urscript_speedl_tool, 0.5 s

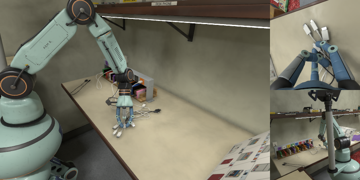R -49 517 608, 1 85 -52, -2 52 85, 20, tips 0 29 103, 13 3 149, -12 5 148. Base. Camera 536, 0 46 89, 100 -1 0

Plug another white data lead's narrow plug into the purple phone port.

speedl(in_tool([0.000, 0.000, 0.000, 0.00, 0.00, 0.00]), a=5)
rq_move(245)
set_thumb([0.000, 0.000, 0.000])
set_index([0.000, 0.000, 0.000])
set_middle([0.000, 0.000, 0.000])
set_base([0.000, 0.000, 0.000])
